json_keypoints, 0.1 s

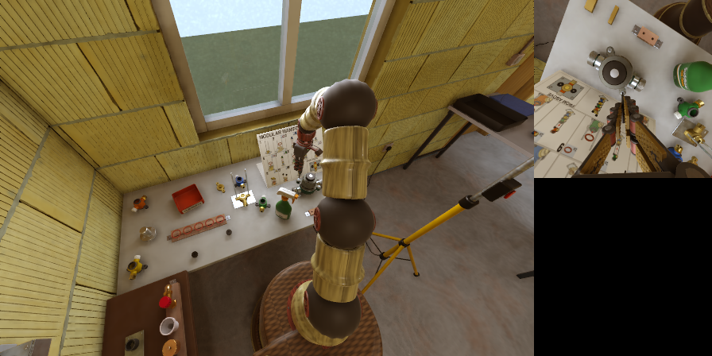R 606 -250 159, 0 0 -100, -51 86 0, 4. Base. Camera 48 159 941, 57 -23 -79, -38 -93 0
{"arm": {"points": [606.3, -250.5, 279.4, 612.1, -260.5, 159.4, 600.2, -240.1, 159.4]}, "base": [0.0, 0.0, 0.000]}

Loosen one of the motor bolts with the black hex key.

{"arm": {"points": [605.0, -247.5, 284.4, 612.9, -254.5, 164.5, 598.5, -240.5, 164.4]}, "base": [0.0, 0.1, 0.000]}
